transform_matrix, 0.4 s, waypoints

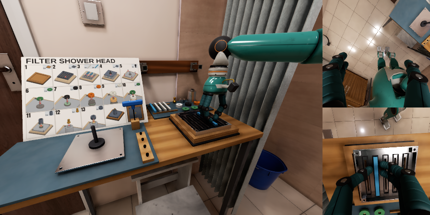R 257 -495 57, -7 11 -99, 55 84 5, 15, tips 0 -17 145, 12 16 146, -12 16 147. L 342 184 389, 0 0 -100, 0 -100 0, 126, tips 0 75 145, 12 -74 147, -12 -74 147. Base. Head -52 22. Camera 165 -73 252, 58 -73 -37, -78 -62 0
right matrix: -0.834 0.547 -0.073 0.257 0.539 0.835 0.109 -0.495 0.121 0.052 -0.991 0.057; gripper: 0.015; thumb: 0.000 -0.017 0.145; index: 0.012 0.016 0.146; middle: -0.012 0.016 0.147
left matrix: 1.000 -0.001 -0.002 0.342 -0.001 -1.000 0.001 0.184 -0.002 -0.001 -1.000 0.389; gripper: 0.126; thumb: 0.000 0.075 0.145; index: 0.012 -0.074 0.147; middle: -0.012 -0.074 0.147
base: 0.000 0.000 0.000
head: -0.900 0.383

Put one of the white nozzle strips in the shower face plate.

right matrix: -0.842 0.539 -0.013 0.415 0.538 0.842 0.041 -0.521 0.033 0.028 -0.999 0.063; gripper: 0.012; thumb: 0.000 -0.015 0.145; index: 0.012 0.015 0.146; middle: -0.012 0.014 0.146
